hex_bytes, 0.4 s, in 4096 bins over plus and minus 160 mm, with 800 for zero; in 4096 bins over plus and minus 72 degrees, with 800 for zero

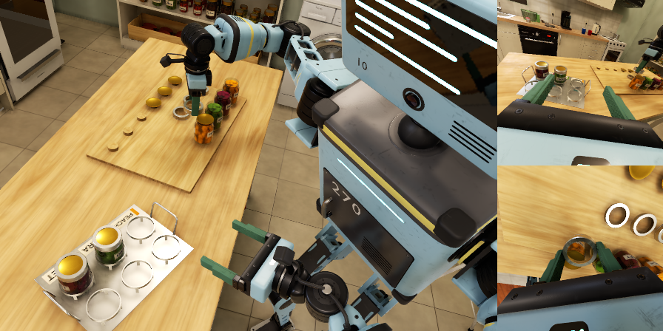R -63 654 895, 0 100 0, -21 0 98, 59. L 46 586 375, -83 17 52, 53 0 85, 92. Base. Camera 786, 11 70 71, 99 -16 0

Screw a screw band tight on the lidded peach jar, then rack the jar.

61A70B8198028007AC8EB800800800800800800297800800800
